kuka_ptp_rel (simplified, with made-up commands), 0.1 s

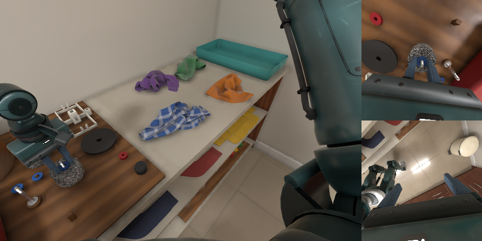R joints 124 11 67 99 54 98 61, 163 -571 1192, 0 0 -100, 0 -100 0, 110. L joints 99 29 -110 90 99 -75 88, 497 126 927, 0 -1 -100, -50 86 -1, 26. Torso joints 394. Base. Camera 104 -38 1330, 67 -34 -66, -46 -89 0

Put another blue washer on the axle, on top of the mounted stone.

L: PTP_REL {A1 -0.01, A2 -0.01, A3 -0.04, A4 0.04, A5 -0.10, A6 0.06, A7 0.08}
L: GRIP(39.9)
